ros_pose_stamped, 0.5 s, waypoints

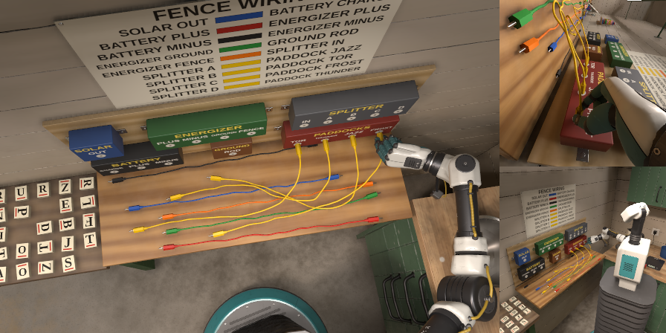R 514 -528 105, 88 3 -47, 6 98 18, 0, tips 18 36 124, 16 58 125, 7 45 63, -10 43 56, -22 42 51. Base. Camera 265 -35 1293, 25 -10 -96, -36 -93 0
pose: {position: {x: 0.5144, y: -0.5276, z: 0.1047}, orientation: {x: 0.071, y: 0.856, z: 0.060, w: 0.509}}
gripper: {position: 0.0001}
thumb: {thumb_x: 0.0176, thumb_y: 0.0364, thumb_z: 0.1244}
index: {index_x: 0.0158, index_y: 0.0579, index_z: 0.1254}
middle: {middle_x: 0.0066, middle_y: 0.0450, middle_z: 0.0629}
ring: {ring_x: -0.0101, ring_y: 0.0427, ring_z: 0.0557}
little: {little_x: -0.0219, little_y: 0.0416, little_z: 0.0512}
base: {forward: 0.0000, left: 0.0000, turn_left: 0.000}

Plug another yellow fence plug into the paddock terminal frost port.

pose: {position: {x: 0.5273, y: -0.5305, z: 0.1049}, orientation: {x: 0.072, y: 0.855, z: 0.059, w: 0.510}}
gripper: {position: 0.0000}
thumb: {thumb_x: 0.0198, thumb_y: 0.0727, thumb_z: 0.1056}
index: {index_x: 0.0239, index_y: 0.0218, index_z: 0.1044}
middle: {middle_x: 0.0066, middle_y: 0.0450, middle_z: 0.0633}
ring: {ring_x: -0.0102, ring_y: 0.0429, ring_z: 0.0553}
little: {little_x: -0.0214, little_y: 0.0410, little_z: 0.0519}
base: {forward: -0.0002, left: 0.0000, turn_left: -0.001}
